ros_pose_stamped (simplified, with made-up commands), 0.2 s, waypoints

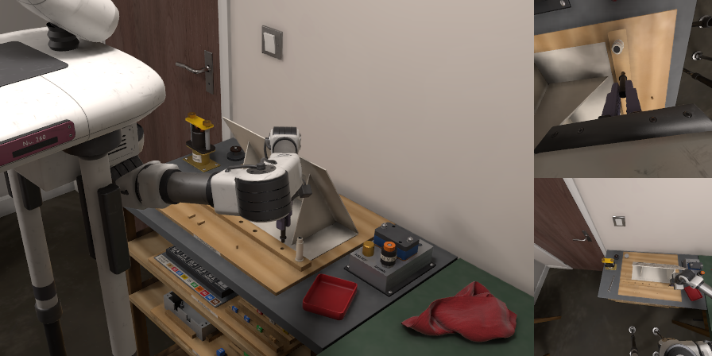R 610 -132 105, 0 0 -100, -100 -1 0, 11. Base. Camera -409 -1055 1018, 63 60 -50, 69 -72 0
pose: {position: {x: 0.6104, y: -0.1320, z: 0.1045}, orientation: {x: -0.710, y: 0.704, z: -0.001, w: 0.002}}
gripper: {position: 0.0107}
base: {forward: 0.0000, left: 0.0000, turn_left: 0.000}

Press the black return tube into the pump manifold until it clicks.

pose: {position: {x: 0.6093, y: -0.1905, z: 0.2259}, orientation: {x: -0.713, y: 0.701, z: 0.000, w: 0.000}}
gripper: {position: 0.0000}
base: {forward: 0.0001, left: -0.0001, turn_left: 0.000}
